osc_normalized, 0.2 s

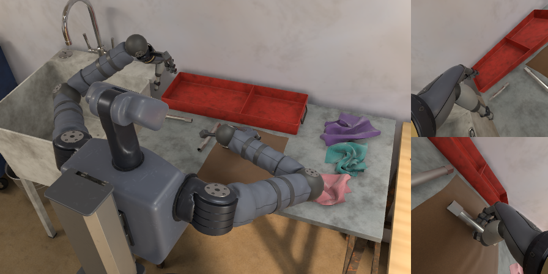R 550 -90 20, 15 -19 -97, 99 11 13, 21, tips 15 30 124, 21 66 126, 4 66 125, -13 65 122, -27 63 109. L 560 244 235, 0 0 -100, -100 0 0, 96, tips 15 12 123, 21 -106 124, 4 -106 125, -13 -107 122, -28 -104 102. Base. Camera -472 -558 1141, 62 39 -68, 48 -87 -6

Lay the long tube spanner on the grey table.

[0.000, 0.000, 0.000, 0.000, 0.000, 0.000, 0.50, -0.003, -0.040, 0.008, -0.003, 0.033, 0.005, 0.000, 0.023, 0.003, 0.000, 0.018, 0.000, 0.000, 0.019, 0.000, 0.000, 0.000, 0.000, 0.000, 0.000, 0.000, -1.00, 0.000, 0.000, 0.000, 0.000, 0.000, 0.000, 0.000, 0.000, 0.000, 0.000, 0.000, 0.000, 0.000, 0.000, 0.000, 0.000, 0.000, 0.000]
